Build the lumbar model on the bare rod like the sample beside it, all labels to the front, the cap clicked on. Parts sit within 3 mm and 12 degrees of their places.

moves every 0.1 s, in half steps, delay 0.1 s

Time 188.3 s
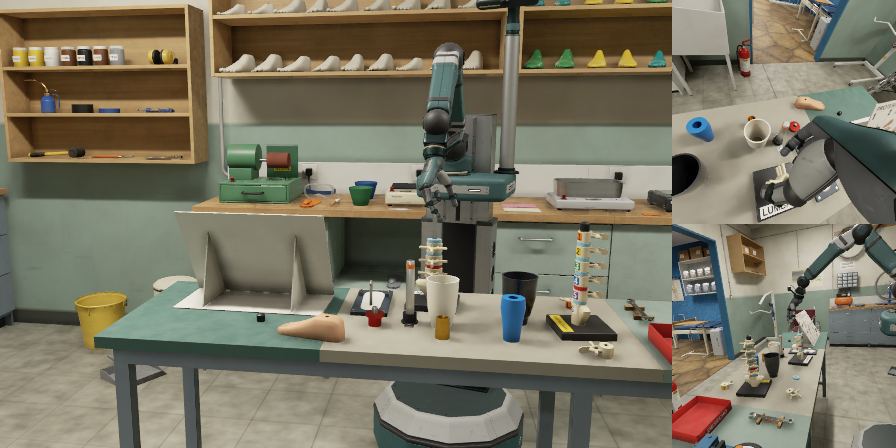C510 R578570662550586495421543456030t515515625i516578626m507544574e591469756

R527536458516544482500
R518524472510540486500
R510512486504524493500
hold
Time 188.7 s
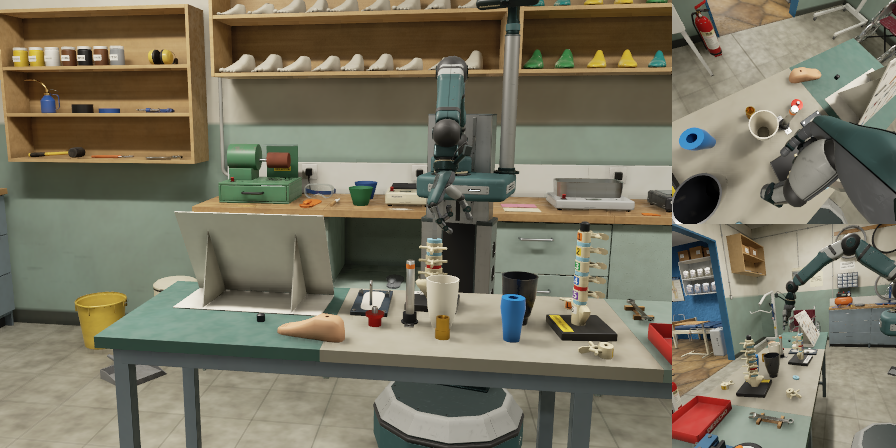C510 R583576656557582488418554482030t515515625i516578626m507544574e592476748

hold
R499498502
hold
hold
B503500502
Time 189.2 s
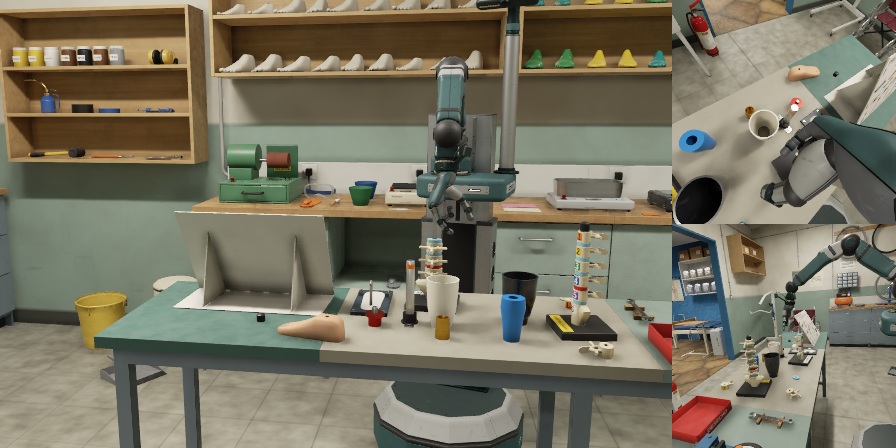C510 R583576655557581487418554483030t515515625i516578626m507544574e592476747

B511500507
B522500515
B534501523
R501502496 B544501530
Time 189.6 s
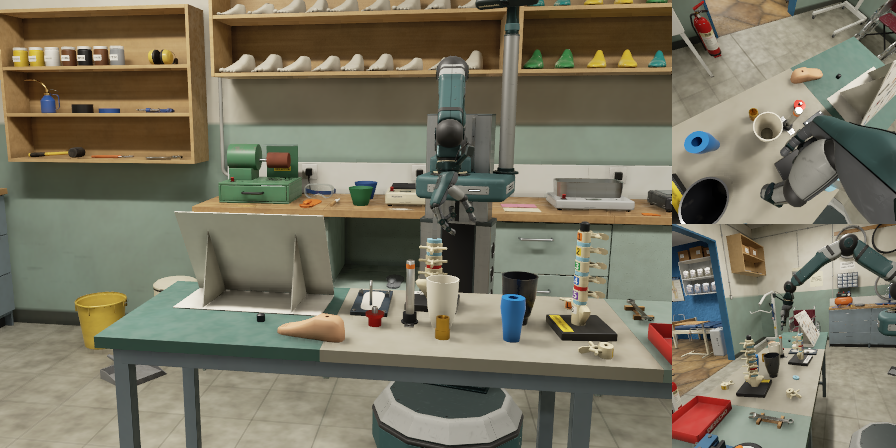C510 R584576651557581488418554481030t515515625i516578626m507544574e592476743

B552502534
B558502538
B563502540
R501502498 B565503541
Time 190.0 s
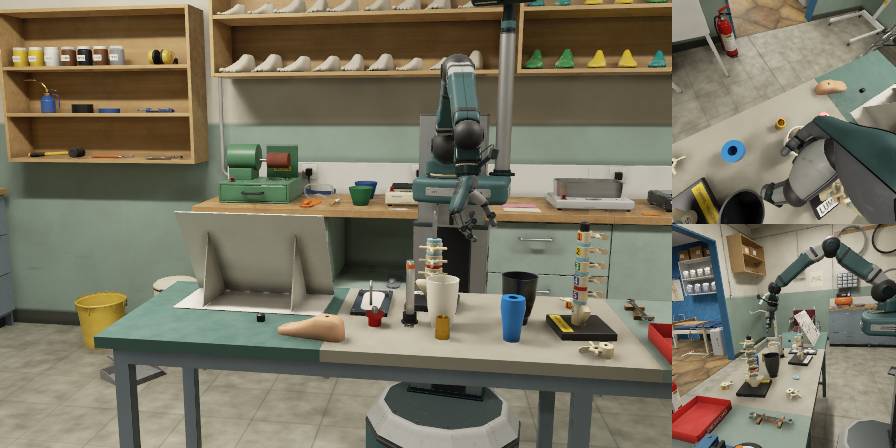C510 R596576625558581495421554472030t515515625i516578626m507544574e592476714

B565503542
B562502539
B558502536
B551502533
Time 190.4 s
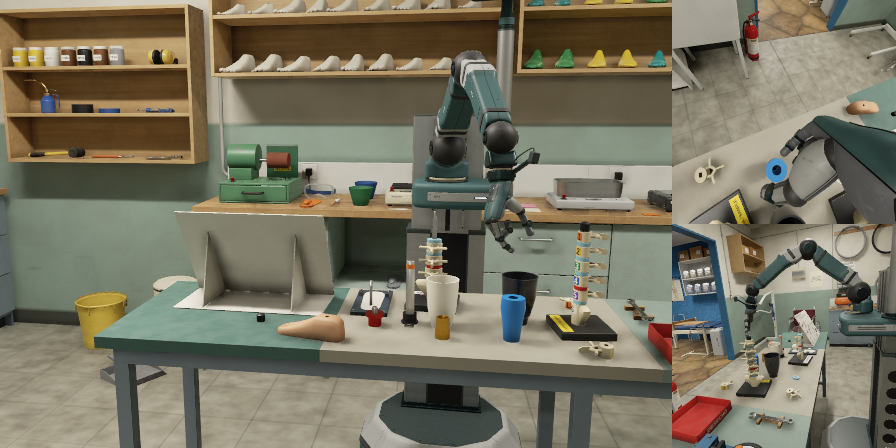C510 R609576601558581501425554463030t515515625i516578626m507544574e595476693

B542502527
B532501520
B522501512
R495498503 B510501505
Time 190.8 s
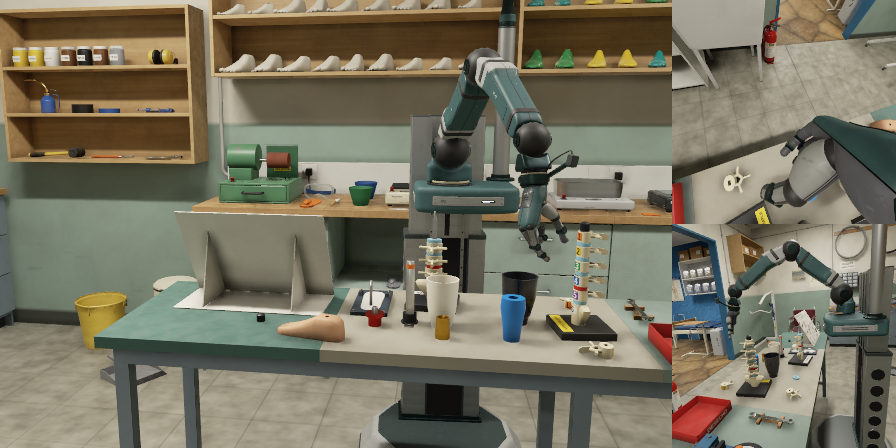C510 R622576583558581507428554456030t515515625i516578626m507544574e600476672

hold
hold
R502498501
hold
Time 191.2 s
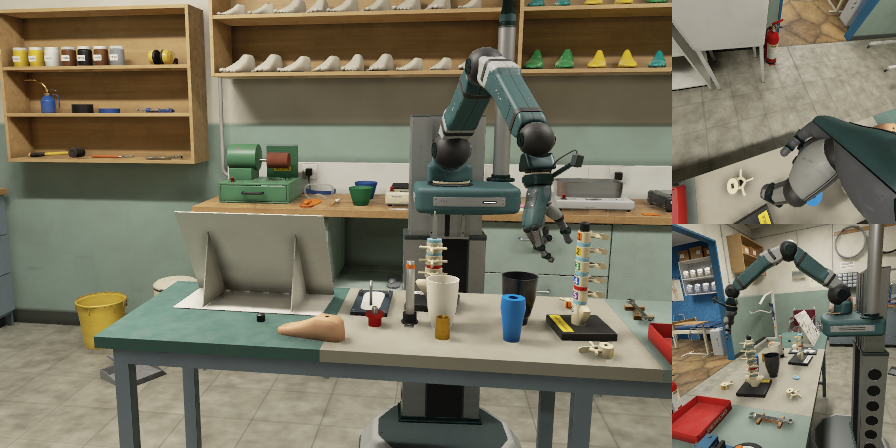C510 R622576582558581507429554456030t515515625i516578626m507544574e600476672

hold
hold
hold
hold
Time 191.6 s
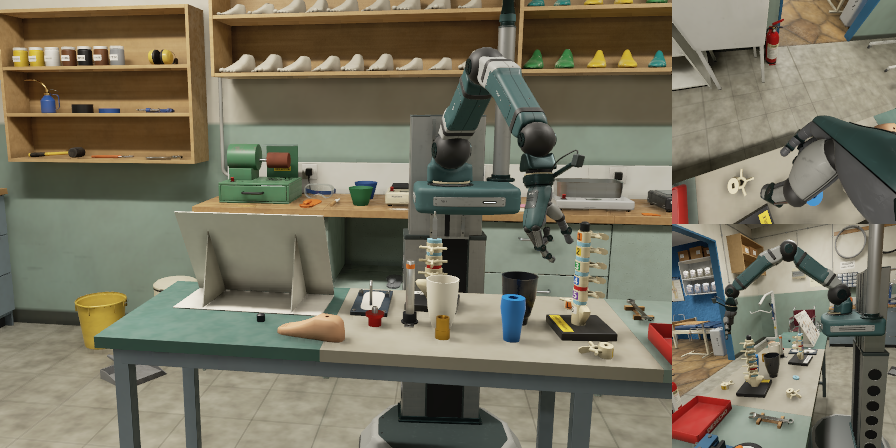C510 R622576582558581507429554456030t515515625i516578626m507544574e600476672

R512524508500498500500t500493500i500507500 B500500500
R525552515500496500500
R538576521500494500500
R544592527500490500500
